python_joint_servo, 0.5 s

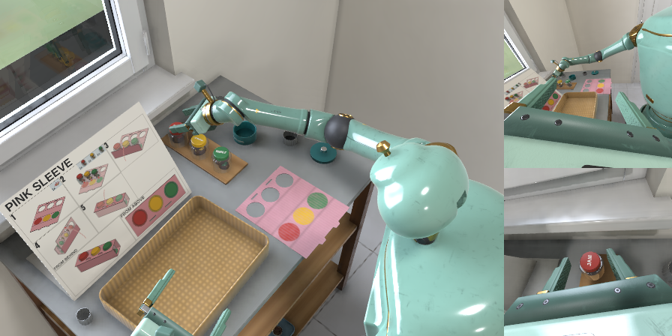R joints 72 36 -43 63 -159 52 10, 804 -384 104, 83 -6 -55, -8 -100 0, 67. L joints 61 54 -16 104 -71 94 -101, 477 205 338, -7 -98 -17, -90 13 -41, 110. Torso joints 199. Base. Camera 243 558 1189, 22 -60 -77, -94 -34 -1
right.servo_j([1.259, 0.636, -0.749, 1.096, -2.777, 0.914, 0.179])
right.gripper.move(0.067)
left.servo_j([1.067, 0.935, -0.281, 1.808, -1.235, 1.649, -1.758])
left.gripper.move(0.110)
torso.move(0.199)
base.move(0.000, 0.000, 0.000)

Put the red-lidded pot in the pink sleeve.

right.servo_j([1.273, 0.561, -0.743, 0.936, -2.740, 0.807, 0.139])
right.gripper.move(0.063)
left.servo_j([1.067, 0.936, -0.280, 1.810, -1.235, 1.648, -1.757])
